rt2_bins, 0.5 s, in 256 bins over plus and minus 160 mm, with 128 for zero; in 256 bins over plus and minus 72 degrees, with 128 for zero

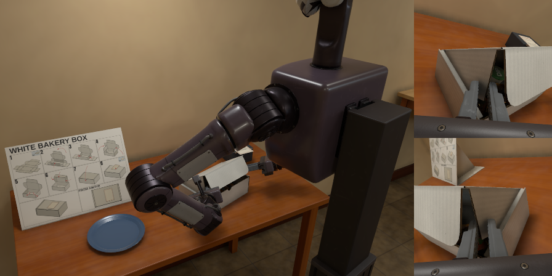R 429 -124 110, 66 68 -32, 62 -74 -27, 13. L 405 105 110, 77 -56 -32, -49 -83 27, 12. Base. Camera -447 799 876, 69 -57 -44, -63 -78 2

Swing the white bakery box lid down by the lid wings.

0 128 128 128 129 128 128 232 112 166 147 132 138 114 122 128 128 128
